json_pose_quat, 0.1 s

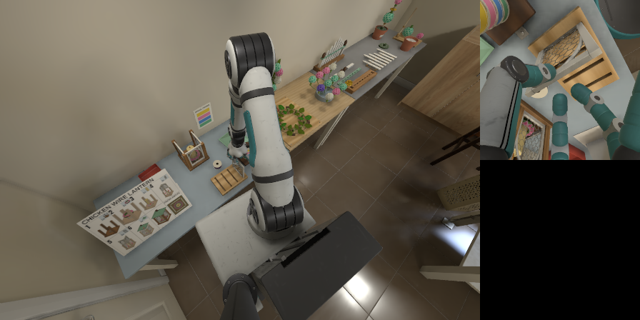R 445 -113 192, 0 0 -100, -11 99 0, 26, tips 0 -21 146, 113 -37 129, 12 17 146, -12 17 147, -112 -37 130. Base. Camera -1 151 1067, 43 -27 -86, -53 -85 0
{"arm": {"position": [0.445, -0.113, 0.192], "rotation": [0.001, 0.056, -0.998, -0.001], "gripper": 0.026, "thumb": [0.000, -0.021, 0.146], "index": [0.113, -0.037, 0.129], "middle": [0.012, 0.017, 0.146], "ring": [-0.012, 0.017, 0.147], "little": [-0.112, -0.037, 0.130]}, "base": [0.000, 0.000, 0.000]}

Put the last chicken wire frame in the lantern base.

{"arm": {"position": [0.445, -0.113, 0.173], "rotation": [0.000, 0.056, -0.998, -0.001], "gripper": 0.021, "thumb": [0.000, -0.020, 0.146], "index": [0.112, -0.037, 0.129], "middle": [0.012, 0.016, 0.146], "ring": [-0.011, 0.016, 0.147], "little": [-0.113, -0.037, 0.129]}}
